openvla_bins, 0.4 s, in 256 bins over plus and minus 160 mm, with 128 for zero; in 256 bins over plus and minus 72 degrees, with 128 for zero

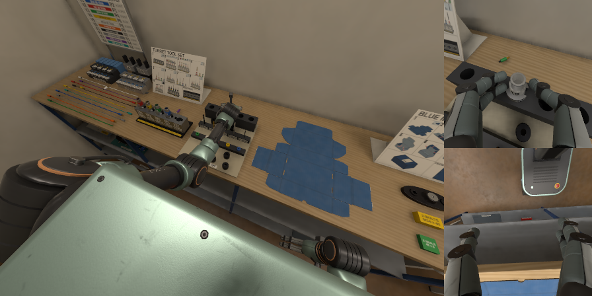R 307 394 567, 0 54 84, -91 -35 23, 126, tips 0 -75 146, 12 74 147, -12 74 147. L 55 -243 876, 8 -36 93, 99 9 -6, 37, tips 0 27 146, 12 -26 146, -12 -27 147. Base. Head 24 57. Camera 737, 0 -55 -84

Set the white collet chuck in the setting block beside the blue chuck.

128 128 128 128 128 128 255 128 128 128 128 128 128 128 128 128 129 128 128 128 128 128 70 128 126 128 128 130 128 128 131 128 128 128 128 128 128
